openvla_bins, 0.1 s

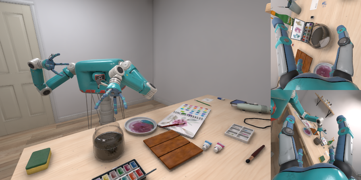R -531 -176 886, 97 8 -21, -22 28 -93, 126, tips 0 -73 123, 72 0 123, 0 72 123, -72 0 123. L -117 81 602, -5 84 -54, -99 3 13, 126, tips 0 73 123, 92 0 112, 0 -73 123, -92 0 112. Camera 401, -4 -97 -25

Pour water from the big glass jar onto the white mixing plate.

128 128 128 128 128 128 255 128 128 128 128 128 128 128 128 128 128 128 128 128 128 128 128 128 128 255 128 128 128 128 128 128 128 128 128 128 128 128
